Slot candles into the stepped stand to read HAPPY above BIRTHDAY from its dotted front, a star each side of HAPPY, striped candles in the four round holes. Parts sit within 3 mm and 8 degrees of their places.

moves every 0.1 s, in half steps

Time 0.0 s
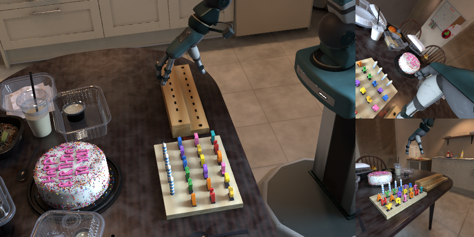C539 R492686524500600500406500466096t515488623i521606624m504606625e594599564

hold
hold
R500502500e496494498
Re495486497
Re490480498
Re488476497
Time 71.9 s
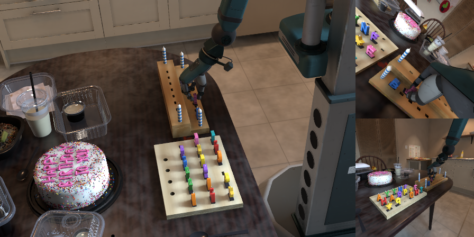C539 R500735563506600502401506485001t515534624i516556625m506544572e558599574

R502514496
R499514497
R500518500
R502522501
R500520500
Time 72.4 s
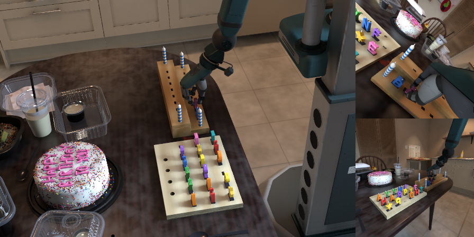C539 R500740563506600502401506485001t515534624i516556625m506544572e555603574

R500512500
R500506500
hold
hold
Ri500499500
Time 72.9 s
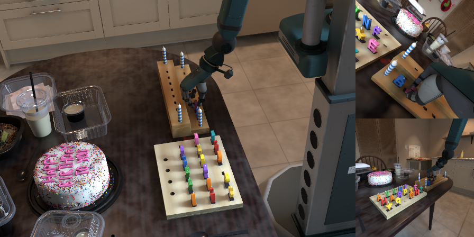C539 R500741562506600502401506485001t515534624i516556625m506544572e554604574

Rt500501500
Rt500499500i500501500
Rt500496500i500503500
Rt500495500i499505500
hold
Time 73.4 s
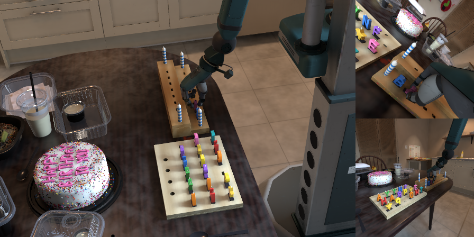C539 R500741562506600502401506485005t515531624i516559626m506544572e554604574

Rt500499500i499505500m500500501
Rm500500502
hold
hold
R500494500
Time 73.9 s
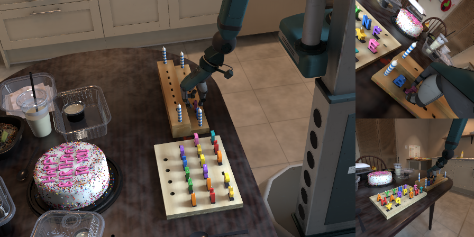C539 R500741562506600502401506485009t515530624i515563626m506544574e554604574

R502470501m500500501
R502442501
R501414503497506496500
R499404506491516491500
R493432514481542480500
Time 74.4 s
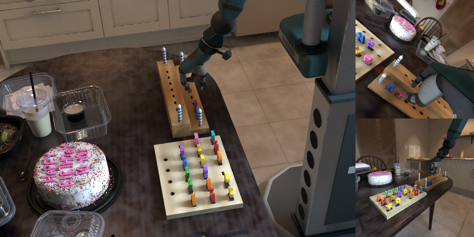C539 R500723563510600497401509493009t515530624i515564626m507544575e564593575

R489472524472564469500
R486496531470578464500
R486498531472582465500
R490498531476584467500
R490496531479586466500
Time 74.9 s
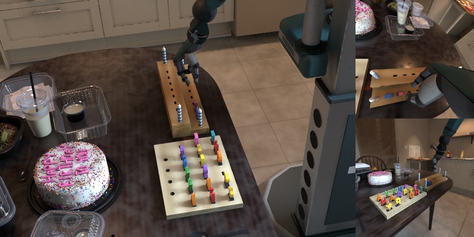C539 R497721569523589460426543551009t515530624i515564626m507544575e564593580

R490498531483586466500
R491498529487586465500
R492498527492586465500
R493496525496588465500
R493496523503588466500
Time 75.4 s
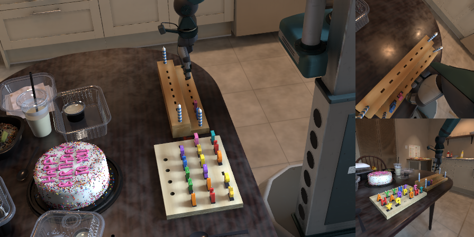C539 R495720575508580440497560580009t515530624i515564626m507544575e559598583

R493494523508586464500
R492494521513586464500
R492494518519584465500
R490494517524582463500
R488494516529580463500
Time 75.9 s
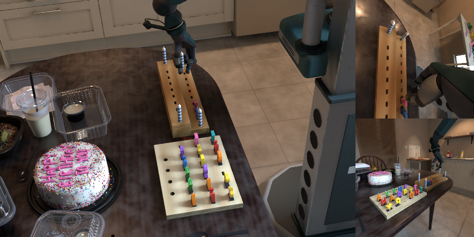C539 R492719580493587451565541564009t515530624i515564626m507544575e551607584

R488494516535580463500
R489494515539576463500
R490496513538562467500
R490498511532548475500
R493500506520528485500
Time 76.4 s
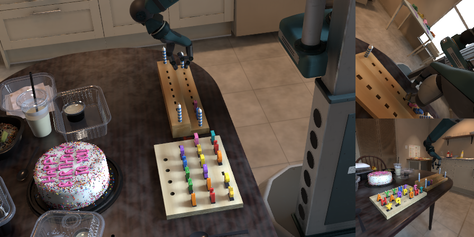C539 R489718586501599486598501517009t515530624i515564626m507544575e542625584

hold
hold
hold
hold
B495500500
B487500500
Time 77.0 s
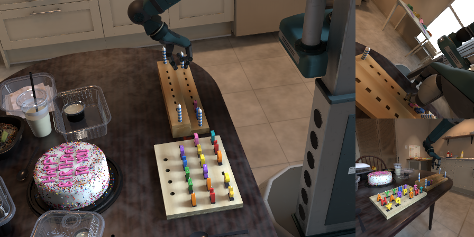C539 R489718585502599488599500516009t515530624i515564626m507544575e541628583

B476500500
R502498496 B466500500
B457500500
B450500500
B443500500
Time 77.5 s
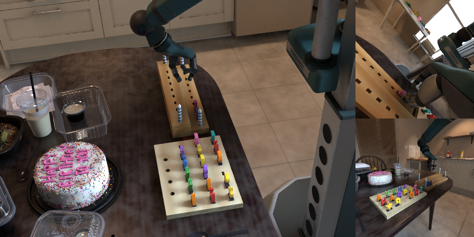C539 R492718567502599488599500516009t515530624i515564626m507544575e544628565

B437500500
B432500500
B429500500
B427500500
B428500500
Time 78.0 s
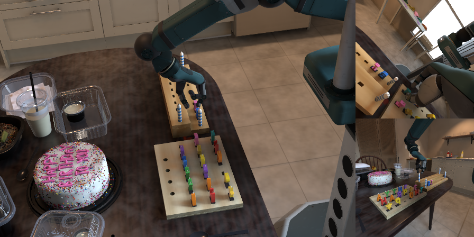C539 R499718528502599488599500516009t515530624i515564626m507544575e550628530

B430500500
B432500500
B436500500
B442500500
B449500500
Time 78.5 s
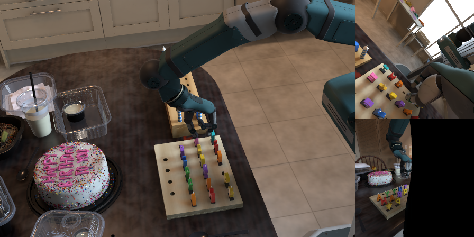C539 R504718498502599488599500516009t515530624i515564626m507544575e556628496

B457500500
B466500500
B476500500
B486500500
hold
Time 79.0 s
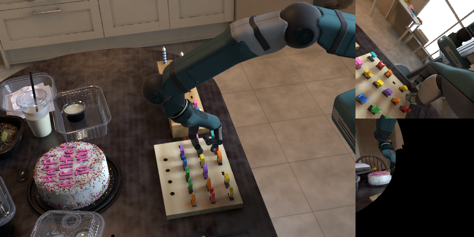C539 R506718482502599488599500516009t515530624i515564626m507544575e558628481

hold
hold
hold
hold
R499524506
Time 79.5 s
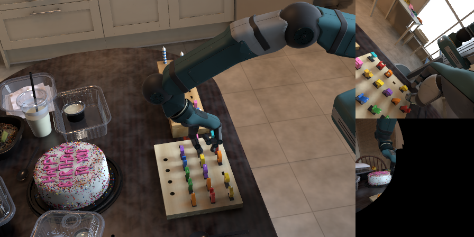C539 R506718483502599488599500516009t515530624i515564626m507544575e558628481

R498552514498500499500
R496582518
R497594516497500501500
R498588510
R499570502
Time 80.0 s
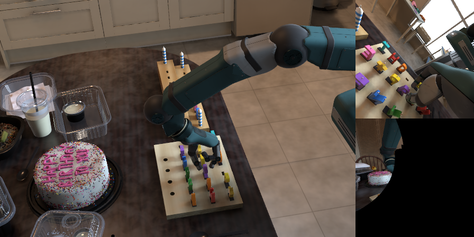C539 R505739486502599486599500515009t515530624i515564626m507544575e555642483

R500542500
R500516500
R500502500
R501500498500500500500
hold
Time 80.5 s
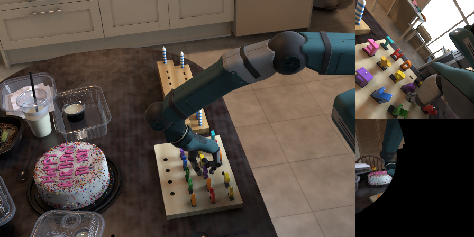C539 R505743486502599486599500516009t515530624i515564626m507544575e554646483

R500500500
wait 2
R503500499t500504500i501494500
hold
R503498499t500504500i501494500
Rt500504500i501494500
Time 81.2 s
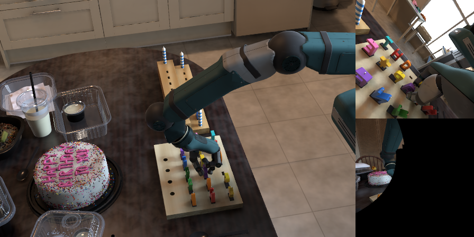C539 R506743486502599486599500516003t515533624i516558626m507544575e554646483

Rt500504500i501494500
R500498500t500502500i500496500
R500484500i500497498m500500499
R500464500t500501499m500500498
R502436501m500500497
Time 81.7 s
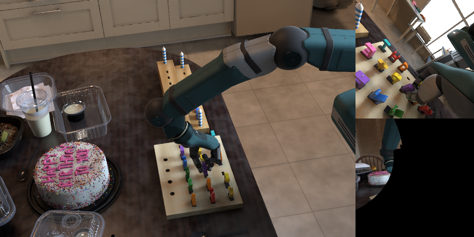C539 R506738486502599486599500516001t515533625i516556625m507544573e555643483

R503418499497496501500
R504420500486482511500
R506438501472462522500
R509464504463446531500
R509486504463434536500
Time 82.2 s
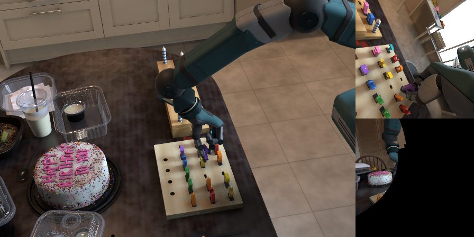C539 R507722486493594465588522542001t515533624i516556625m507544572e561621484

R508496502466426539500
R509498500471422539500
R509498500477420540500
R507496499482420538500
R504496495489418537500
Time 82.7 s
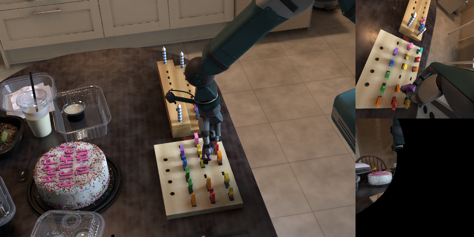C539 R509721485498580441530557576001t515533624i516556625m507544572e571605487

R505496494494416537500
R505496494500416538500
R504494495505416536500
R504492495511416534500
R505492494515416534500
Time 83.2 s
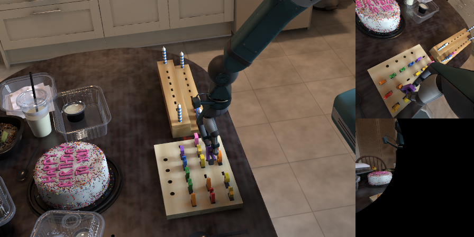C539 R510720484516584449452552571001t515533624i516556625m507544572e578596486

R507494490521416534500
R508494488526418534500
R508494488529420531500
R508494488534422531500
R510494487538422531500
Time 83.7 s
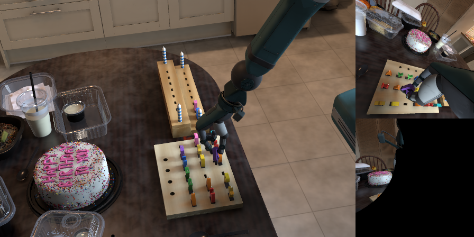C539 R512719483514598485405517525001t515533624i516556625m507544572e583591484

R513496486541426530500
R510498487538438527500
R507500490530452521500
R505500494519474511500
hold
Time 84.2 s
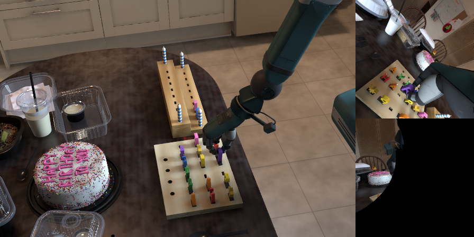C539 R514719482496599514401498484001t515533624i516556625m507544572e585589482

hold
R500500500500500500500
hold
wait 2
B505500500
B514500500
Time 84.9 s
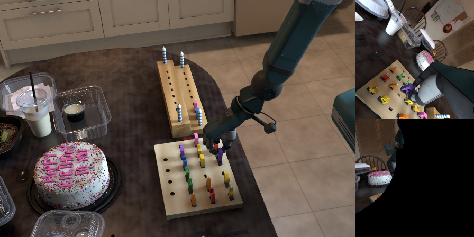C539 R514719482496599514401498484001t515533624i516556625m507544572e585589482

B526500500
B536500500
B546500500
B554500500
B561500500
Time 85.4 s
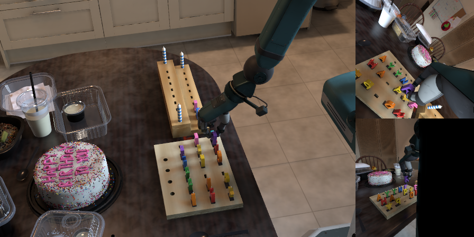C539 R511719498496599514401498484001t515533624i516556625m507544572e582589501

B566500499
B569500499
B571500500
B571500500
B569500500
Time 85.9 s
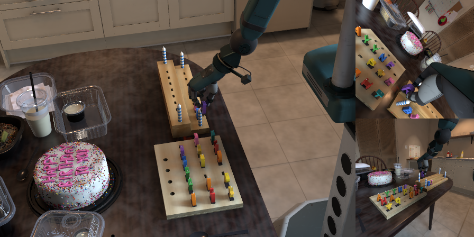C539 R505719537496599514401498484001t515533624i516556625m507544572e576589537

B566500499
B561500500
B555500500
B546500500
B537500500
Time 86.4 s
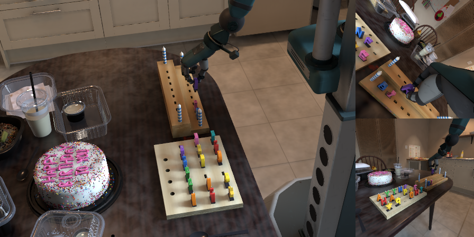C539 R500719567496599514401498484001t515533624i516556625m507544572e571589566

B527500500
B517500500
hold
hold
hold
